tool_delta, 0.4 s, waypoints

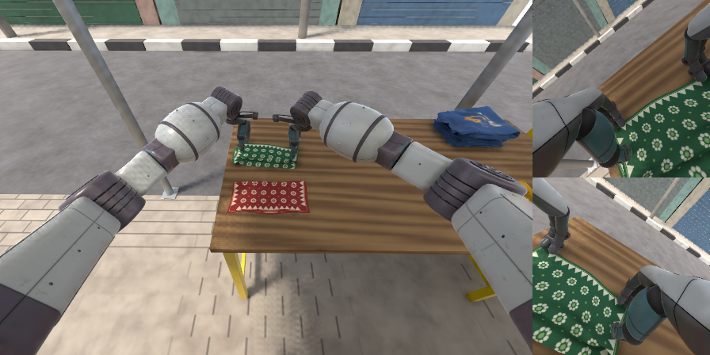R 117 581 685, -2 99 -14, 11 14 98, 39, tips 21 28 153, 30 88 155, 6 88 154. L -101 583 727, -3 99 -13, -15 -13 -98, 39, tips 21 -28 153, 30 -88 155, 6 -88 155. Base. Head 0 48. Camera 1414, 0 74 67, 100 0 0

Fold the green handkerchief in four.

R500501504501500500501t500500500 L500498504499501500499t500500500i500500500m500500500 B500500500 E499500
